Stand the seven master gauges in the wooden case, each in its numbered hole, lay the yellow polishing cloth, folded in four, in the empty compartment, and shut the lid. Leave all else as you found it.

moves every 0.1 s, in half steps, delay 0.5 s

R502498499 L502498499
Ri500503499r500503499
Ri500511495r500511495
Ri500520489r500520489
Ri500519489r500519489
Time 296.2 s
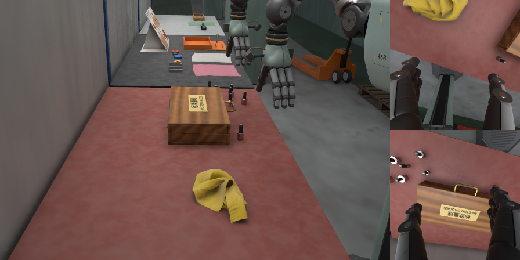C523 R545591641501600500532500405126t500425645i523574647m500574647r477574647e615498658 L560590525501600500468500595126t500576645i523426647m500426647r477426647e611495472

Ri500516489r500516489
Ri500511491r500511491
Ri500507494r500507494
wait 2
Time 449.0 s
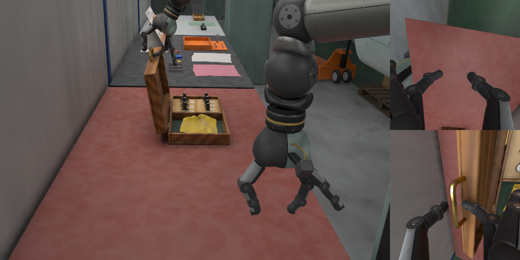C523 R462583624451587499587549503025t500478645i523601630m500520646r477603629e573504627 L539598394500600499401500490047t500533645i523398629m500469647r477398629e602505363

Rt500505500m500495500
Rt500505500m500495500
Rt500505500m500495500
Rt500505500m500495500
Rt500505500m500495500
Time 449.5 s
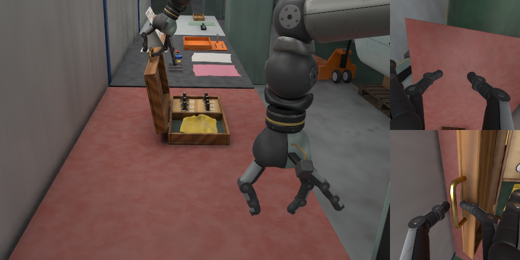C523 R462583624451587499587549503017t500482645i523601630m500516646r477603629e573504627 L539598394500600499401500489047t500533645i523398629m500469647r477398629e602505363

Rt500505500m500495500
R508496500t500501499m500499499
R531492501t500503498i500500499m500495497r500498502
R558488502t500507496i500497502m500490495r500494505e543488531
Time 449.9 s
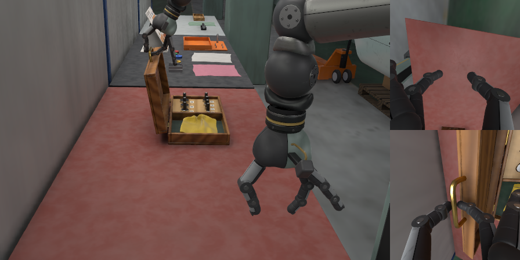C523 R462583624451587499587549503006t500487645i523601630m500511647r477603629e573504627 L539598394500600499401500489047t500533645i523398629m500469647r477398629e602505363

R587486502501500498500t500510495i500494505m500487493e562492543
R603488503499500496500i500494504r500494505
R608498502499500496500i500496503m500490495r500494505
R608504502499500496500t500506498i500497502r500494505
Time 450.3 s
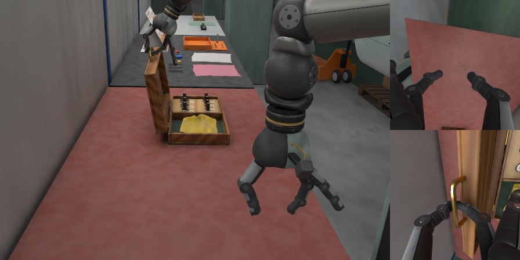C523 R463582624451587499587549503000t500489645i523601631m500507646r477603629e573504627 L539598394500600499401500489047t500533645i523398629m500469647r477398629e602505363

R606514502r500493505
R603520503501500496500m500490495
R601528502i500501499m500489494
R599538502499500496500t500506497m500488494r500498501
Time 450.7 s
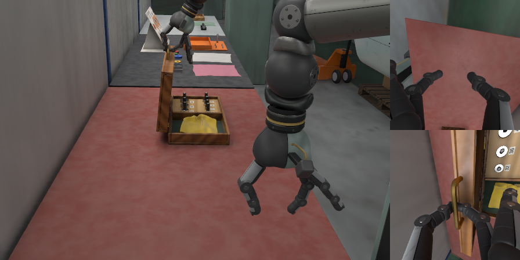C523 R482581624452588499588548503000t500494643i523591638m500502644r477596634e587504636 L539598394500600499401500489047t500533645i523398629m500469647r477398629e602505363

R596548501500500494500r500498501
R591554502r500497502
R587564502499498496500r500496502
R579572500499498496500r500497501
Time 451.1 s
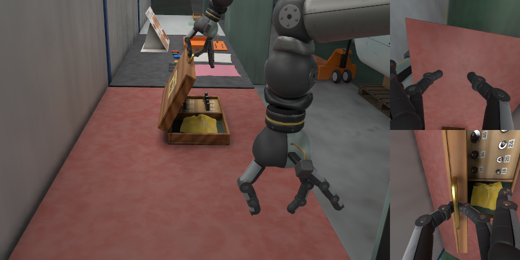C523 R504586625454589500589546503000t500494643i523587641m500503645r477589640e606512645 L539598394500600499401500489047t500533645i523398629m500469647r477398629e602505363

R573578500500500494500
R566582503t500507497m500487493r500497501e532504497
R558590502501500496500r500495502e516488501
R549594502502500494500e495484503
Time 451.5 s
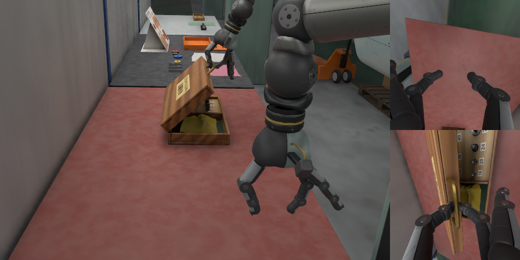C523 R523598626457590500590543503000t500494643i523584643m500504645r477586641e623522648 L539598394500600499401500489047t500533645i523398629m500469647r477398629e602505363

R539590501e474484503
R529582502499500496500e460484503
R522570502r500499501e456492502
R514550502501500498500
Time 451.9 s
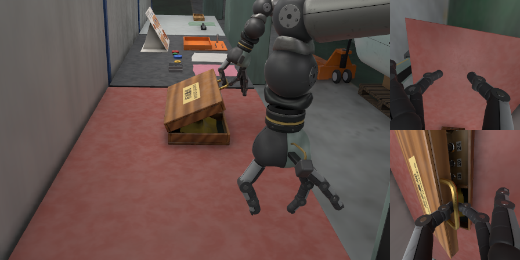C523 R537615626459591499591541503000t500494643i523584643m500501645r477582643e634527648 L539598394500600499401500489047t500533645i523398629m500469647r477398629e602505363

R510526501
R508508500
R506504500
Rt500510496
